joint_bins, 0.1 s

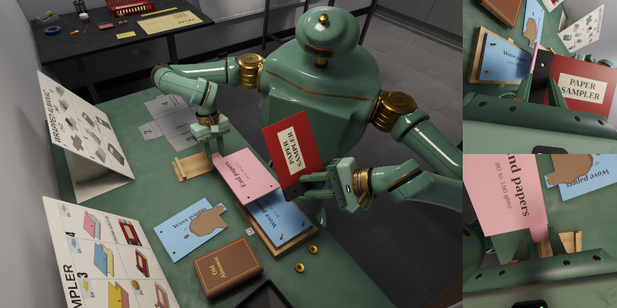R joints 99 60 -66 131 -119 112 -26, 427 -203 119, 13 21 -97, 87 -50 1, 33. L joints 96 54 -60 112 -81 77 17, 483 105 219, 3 -81 -59, -32 -56 76, 31. Torso joints 214. Base. Camera 926 138 773, -59 -33 -74, -49 87 0

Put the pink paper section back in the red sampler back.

128 112 124 123 121 128 138 1 128 128 128 128 128 128 128 0 128 128 128 128
